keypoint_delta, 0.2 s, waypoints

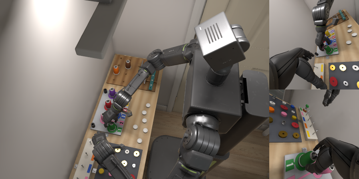R -133 1123 515, 1 100 0, -86 1 -51, 30, tips 13 10 104, 13 68 105, 6 37 60, -8 34 52, -18 33 48. L -144 1005 354, 0 100 0, 39 0 -92, 81, tips 13 10 103, 18 -89 104, 3 -89 105, -11 -90 102, -24 -88 86. Base. Camera 1201, 0 83 56, 100 0 0

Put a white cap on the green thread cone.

R508478496496499499504499503t500503500i499500500m499500503r499500503l500500501 L500500500500500500500500500 B500500500
